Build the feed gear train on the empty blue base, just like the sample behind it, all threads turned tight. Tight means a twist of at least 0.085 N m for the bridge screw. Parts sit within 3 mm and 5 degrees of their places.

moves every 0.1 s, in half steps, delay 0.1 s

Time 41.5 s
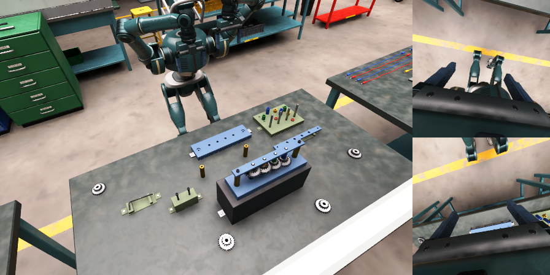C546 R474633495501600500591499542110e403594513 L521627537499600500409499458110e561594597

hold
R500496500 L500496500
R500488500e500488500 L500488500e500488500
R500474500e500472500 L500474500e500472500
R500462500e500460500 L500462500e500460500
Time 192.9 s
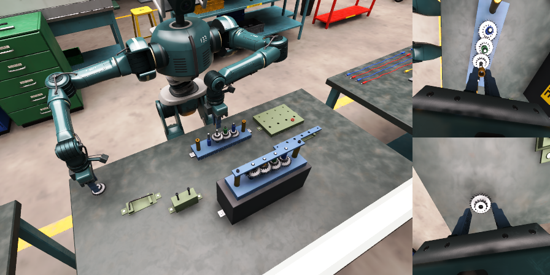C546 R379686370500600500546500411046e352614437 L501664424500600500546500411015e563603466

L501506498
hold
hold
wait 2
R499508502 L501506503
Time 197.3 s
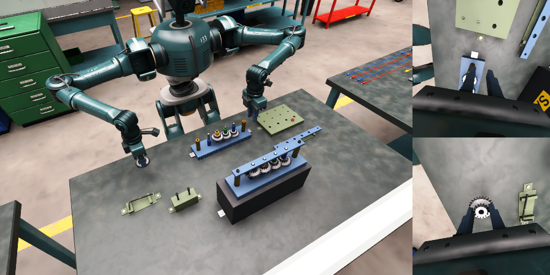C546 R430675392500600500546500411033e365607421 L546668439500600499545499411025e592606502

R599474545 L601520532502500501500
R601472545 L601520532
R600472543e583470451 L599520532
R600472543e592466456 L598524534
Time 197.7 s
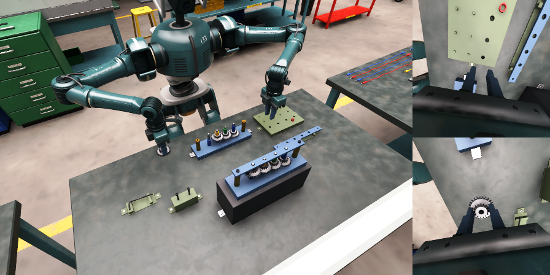C546 R451669402499600500546500411033e381602410 L567672446500600500545500411025e596609517

R599472545e598468462 L599528532
R601474545e598472469 L593534530
R602478543e607476476 L584536527
R600480543e604480483 L564536523
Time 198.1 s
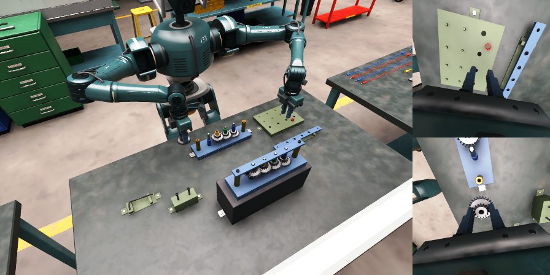C546 R472664411499600500546500411033e402595403 L588679453500600500545500411025e597612527

R593486543e602486491 L538532512
R575494535e581492497 L515524505
R550506522 L504514501500500500500
R524512510 L500508500
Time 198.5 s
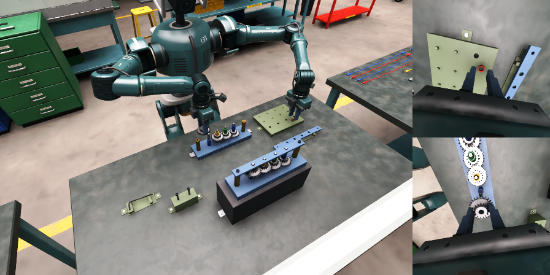C546 R490662419499600500546501411033e420594402 L595685455500600500545500411025e597613529

R510512503
R502508501
hold
hold
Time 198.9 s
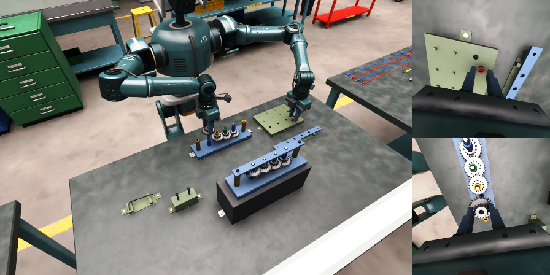C546 R492664420500600500546500411033e422595402 L595686455500600500546500411025e597613528

hold
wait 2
R501506498500492500500 L500508500
R501512498500486500500 L500516500
R503512499 L502516501
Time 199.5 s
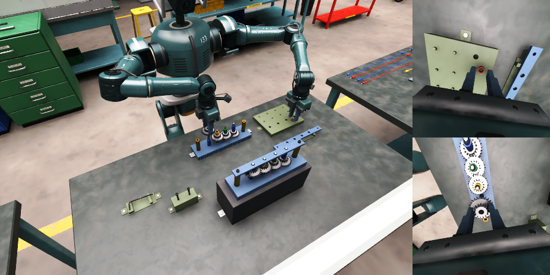C546 R492665420500600500548500412033e422595402 L595686455500600500546500411025e597614528

R502508501 L502508501500500500475
R500510500 L500502500
R498514499
R498524499500498500500
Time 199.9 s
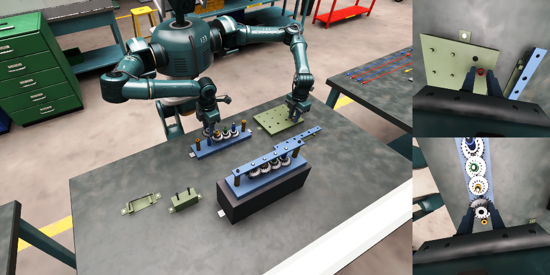C546 R492668420500600500551500414033e422597401 L595688455500600500546500411025e597614528

R500532500
R501534503
R499530502
R500522500
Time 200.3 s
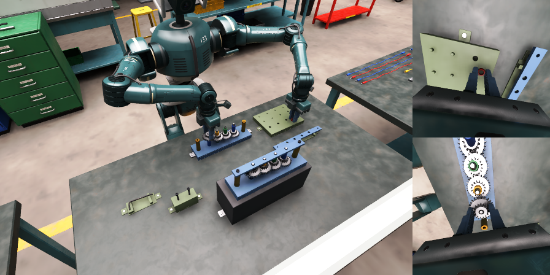C546 R492674420500600500552500415033e423600401 L595688455500600500546500411015e597614528

R500514500
R500506500
hold
L500502500
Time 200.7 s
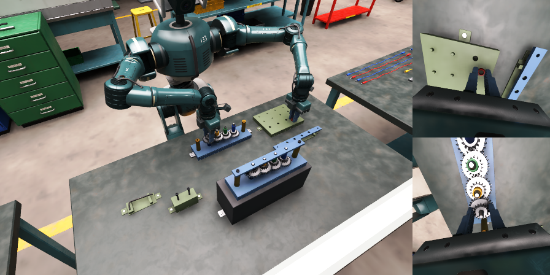C546 R492677420500600500552500415033e423601400 L595688455500600500546500411015e597614528

hold
hold
hold
R500502500500500500513
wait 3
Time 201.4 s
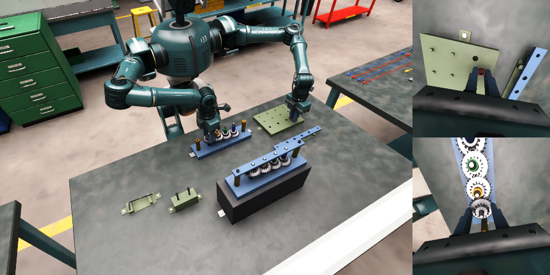C546 R492677420500600500552500415046e423602400 L595688455500600500546500411015e597614528

R501486498 L492490498
R499458496 L477470493
R491438476 L453452483
R478438445500498500500e458468505 L428448475
